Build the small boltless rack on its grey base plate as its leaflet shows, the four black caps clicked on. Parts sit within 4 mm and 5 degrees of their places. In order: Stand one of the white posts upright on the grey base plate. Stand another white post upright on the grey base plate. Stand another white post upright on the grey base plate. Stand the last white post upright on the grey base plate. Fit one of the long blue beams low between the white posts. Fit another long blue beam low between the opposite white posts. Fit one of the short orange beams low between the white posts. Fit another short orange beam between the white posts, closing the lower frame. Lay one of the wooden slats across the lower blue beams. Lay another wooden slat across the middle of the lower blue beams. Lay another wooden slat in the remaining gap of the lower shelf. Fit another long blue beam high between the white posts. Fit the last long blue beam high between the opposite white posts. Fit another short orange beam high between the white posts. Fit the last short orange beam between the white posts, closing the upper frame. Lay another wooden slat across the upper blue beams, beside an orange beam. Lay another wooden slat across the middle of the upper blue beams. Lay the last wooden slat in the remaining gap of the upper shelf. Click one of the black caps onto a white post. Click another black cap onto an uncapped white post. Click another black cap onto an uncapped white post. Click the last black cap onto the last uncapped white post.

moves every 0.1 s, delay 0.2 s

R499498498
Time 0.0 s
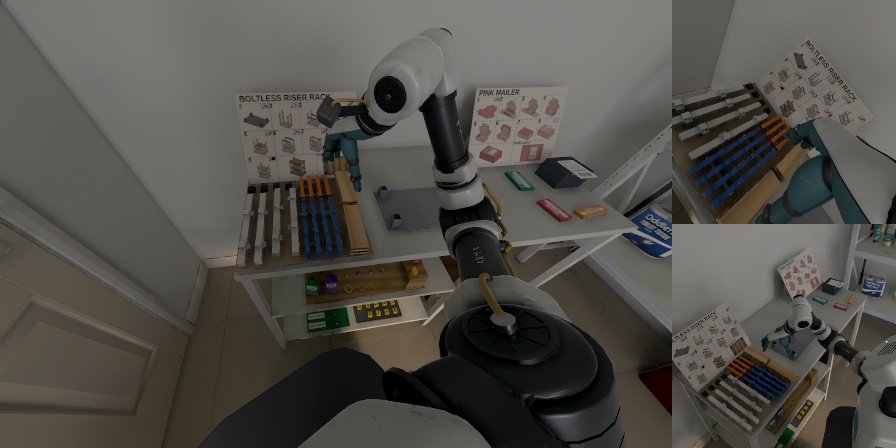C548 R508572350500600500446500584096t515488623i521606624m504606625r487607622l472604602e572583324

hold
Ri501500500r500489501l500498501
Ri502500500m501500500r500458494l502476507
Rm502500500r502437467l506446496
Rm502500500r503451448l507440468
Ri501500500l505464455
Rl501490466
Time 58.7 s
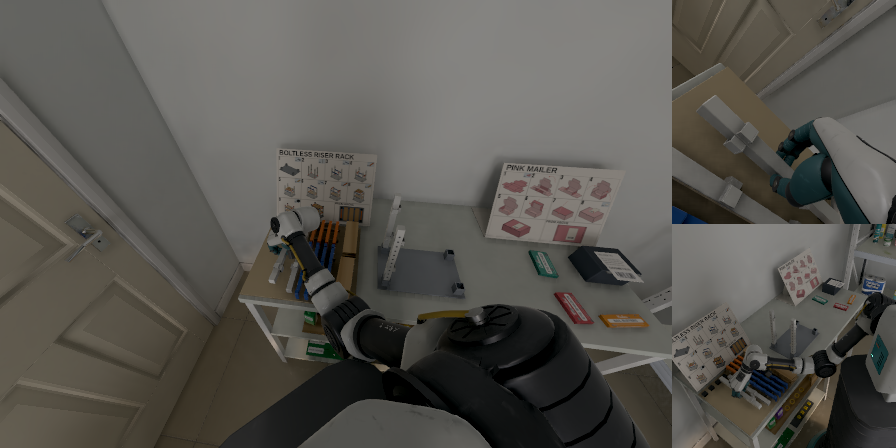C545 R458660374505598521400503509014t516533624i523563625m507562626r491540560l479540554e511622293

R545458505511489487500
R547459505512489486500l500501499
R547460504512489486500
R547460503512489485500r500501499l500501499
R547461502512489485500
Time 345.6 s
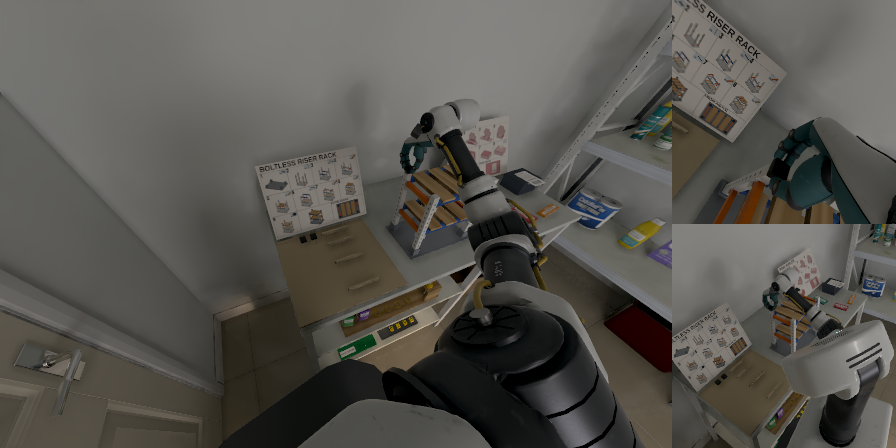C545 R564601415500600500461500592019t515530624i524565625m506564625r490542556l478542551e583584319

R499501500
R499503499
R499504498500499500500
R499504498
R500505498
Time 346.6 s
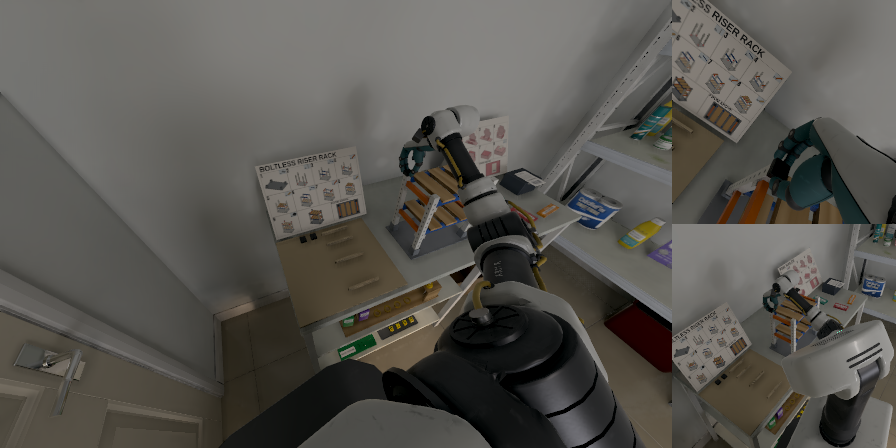C545 R563605415497600499459499591019t515530624i524564625m506564625r490542556l478542551e583584319

R499507499
R499499499500500500500
Rt501521493m500490496r499501499
hold
hold
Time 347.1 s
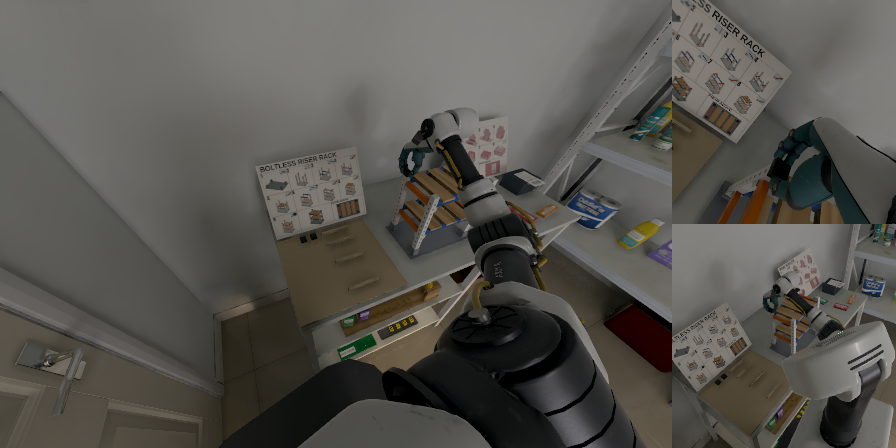C545 R564605416497600500459499591019t515530624i524564625m506564625r490542556l478542551e583584319

R499499498
hold
Rt501518494i498491497m500491497
R499499498499500500500t500508498i499496499m500496499
Rt500499500i500501500m500501500
Rt500497500i501503500m500503500
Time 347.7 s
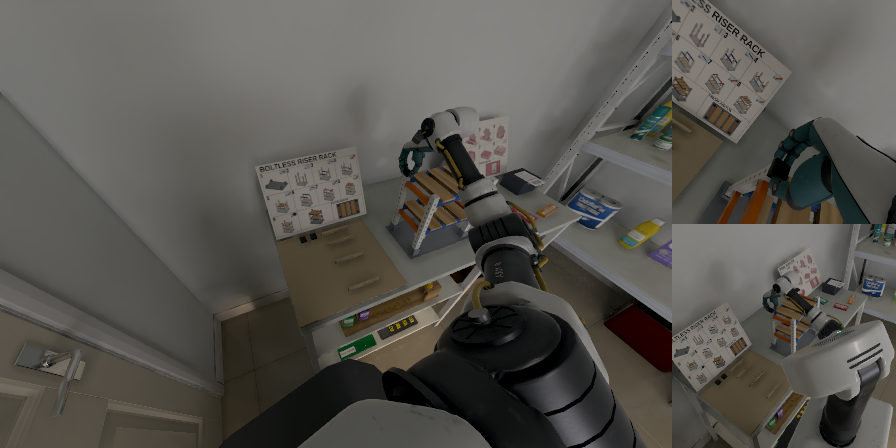C545 R563605415497600499459499591021t515529624i523565625m506564625r490543556l478542551e583584319

Rt500496500i501505500m500505500
Rt500494500i500507500m500507500r500499504l500499503
Ri500504500m500505500r500499503
Rr500498506l501498506
Rt500499500r500499504l501499503
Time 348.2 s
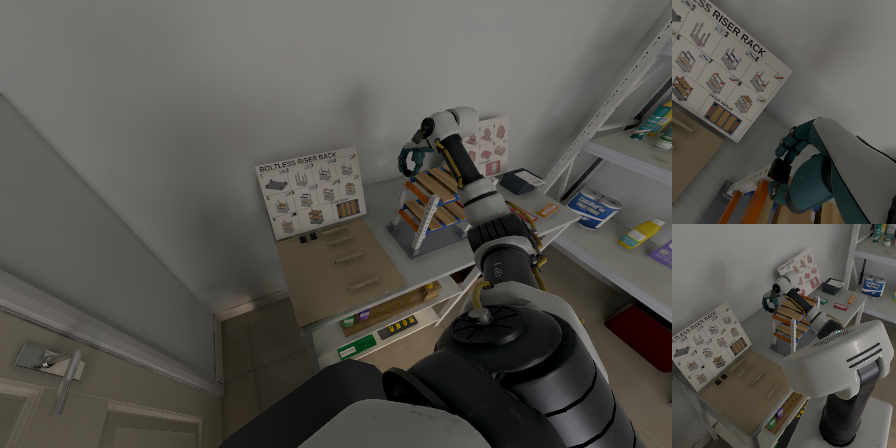C545 R563606415497600499459500591035t515522624i524572625m506572625r490542559l478541553e583584319

Rr500500504l500500503
R500497499r500500502l500500502
R500490499r500500502
R499480499r500500502l501500501
R490476499r500500502l501500501
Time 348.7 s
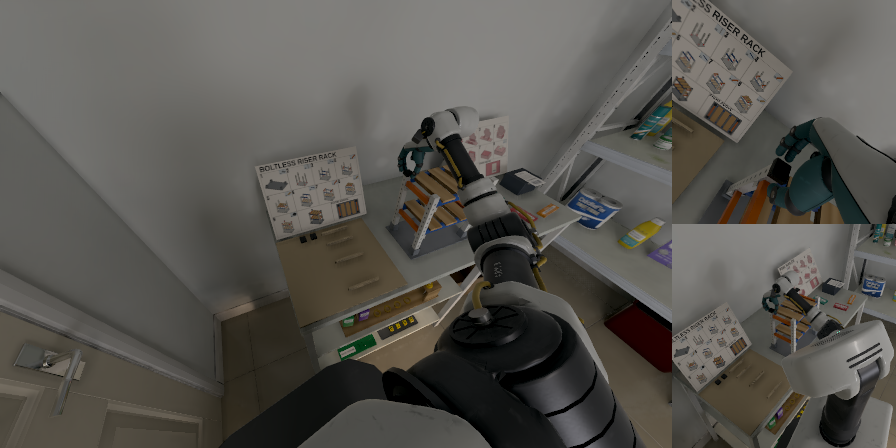C545 R563605415497600499459500591035t515522624i524572625m506572625r490541564l478540558e582584319

R479479499
R465494500499500499500r500499501
R456510501l500499501
R449524501
R449529500
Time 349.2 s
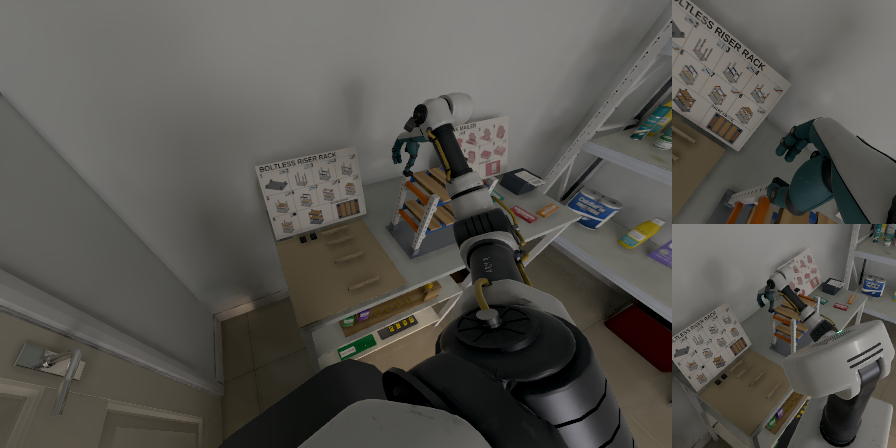C545 R553600416498600498459501591035t515522624i524572625m506572625r490540566l479539559e573587324

R450531498499500500500
R450532496
R450532494499501499500
R449531492
R449531491
